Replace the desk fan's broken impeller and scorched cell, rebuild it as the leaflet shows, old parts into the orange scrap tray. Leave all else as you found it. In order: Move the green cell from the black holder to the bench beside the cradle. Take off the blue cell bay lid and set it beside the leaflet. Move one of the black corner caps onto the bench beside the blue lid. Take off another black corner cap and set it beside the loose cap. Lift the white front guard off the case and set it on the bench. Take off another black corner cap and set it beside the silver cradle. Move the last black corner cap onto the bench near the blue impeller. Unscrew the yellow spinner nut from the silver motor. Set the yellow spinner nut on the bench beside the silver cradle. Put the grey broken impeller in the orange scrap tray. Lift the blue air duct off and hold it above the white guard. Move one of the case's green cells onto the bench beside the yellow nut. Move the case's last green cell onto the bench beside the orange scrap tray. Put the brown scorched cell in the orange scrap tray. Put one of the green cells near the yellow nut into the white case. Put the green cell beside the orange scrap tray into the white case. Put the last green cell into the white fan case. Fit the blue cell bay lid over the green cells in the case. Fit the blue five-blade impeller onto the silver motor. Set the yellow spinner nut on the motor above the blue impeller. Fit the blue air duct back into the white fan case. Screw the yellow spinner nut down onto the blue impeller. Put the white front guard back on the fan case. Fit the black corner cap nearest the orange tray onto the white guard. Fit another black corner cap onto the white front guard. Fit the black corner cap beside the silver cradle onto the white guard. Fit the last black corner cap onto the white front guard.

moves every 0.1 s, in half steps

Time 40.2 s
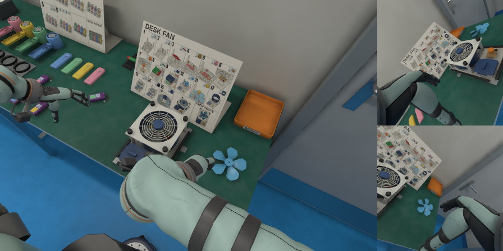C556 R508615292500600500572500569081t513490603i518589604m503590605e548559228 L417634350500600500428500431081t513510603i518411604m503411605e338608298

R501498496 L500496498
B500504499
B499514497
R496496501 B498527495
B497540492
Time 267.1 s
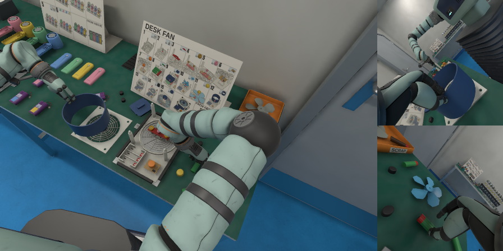C556 R517673328500600500586500448015t513519605i513558606m505536562e535581300 L398655378525596487415529544000t512467604i518459605m504457605e342620329

hold
hold
hold
R500510500500502500500
R500524502
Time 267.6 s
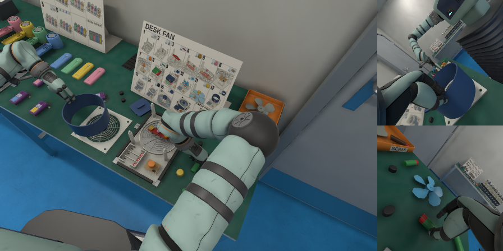C556 R517675328500600500585500448015t513519605i513558606m505536562e535582301 L398655378525596487415529544000t512467604i518459605m504457605e342620329

R500528500500502500500
R498524498
R498512498
R500500498
hold
Rt500507500i500494500
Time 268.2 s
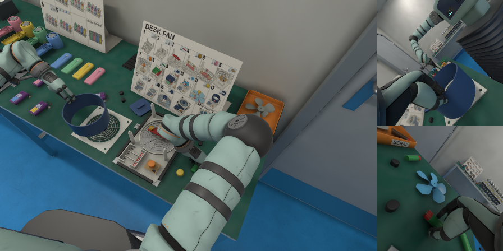C556 R517680329500600500585500447015t513519605i513558606m505536562e534586302 L398655378525596487415529544000t512467604i518459605m504457605e342620329

hold
Rt500507500i500494500
Rt500507500i500494500
Rt500504499i500495499
Rt501510496i502490496m500500498
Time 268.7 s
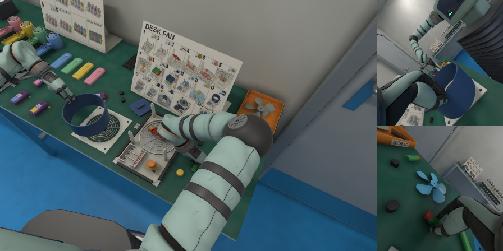C556 R517679329500600500585500447006t513526605i513553606m505536562e534586302 L398655378525596487415529544000t512467604i518459605m504457605e342620329

Rt502516494i503484494m500500497
Rt502518493i503483493
Ri502484494m500500497
Rm500500497
hold
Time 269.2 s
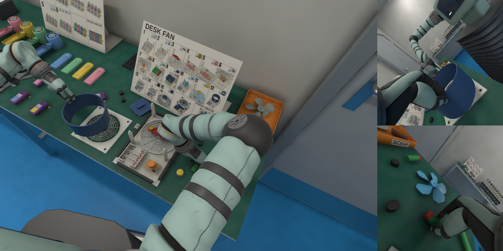C556 R517680329500600500585500447005t513527604i513552605m506536558e534586302 L398655378525596487415529544000t512467604i518459605m504457605e342620329

Rm500500497
hold
R500488498
R500468498m500500498
R492452499500506500500
R476444499500518500500
